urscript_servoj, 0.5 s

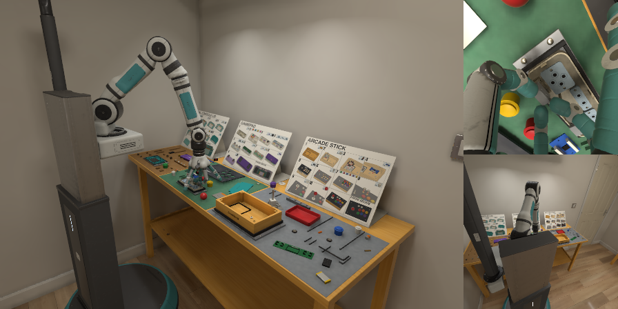R joints 39 38 126 -2 16 -118, 372 -251 887, 0 -1 -100, 15 99 -1, 22, tips 0 -19 133, 102 -33 138, 11 16 132, -11 15 132, -102 -33 138. Torso joints 793. Base. Camera -453 -1251 1465, 69 65 -31, 69 -72 1
servoj([0.6734, 0.6560, 2.1972, -0.0309, 0.2811, -2.0671])
rq_move(220)
set_thumb([0.000, -0.019, 0.133])
set_index([0.102, -0.033, 0.138])
set_middle([0.011, 0.016, 0.132])
set_ring([-0.011, 0.015, 0.132])
set_little([-0.102, -0.033, 0.138])
set_torso([0.793])
set_base([0.000, 0.000, 0.0000])

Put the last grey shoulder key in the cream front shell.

servoj([0.6723, 0.6751, 2.1918, -0.0322, 0.2678, -2.0647])
rq_move(245)
set_thumb([0.000, -0.017, 0.131])
set_middle([0.010, 0.014, 0.131])
set_ring([-0.010, 0.013, 0.131])
set_little([-0.101, -0.033, 0.139])
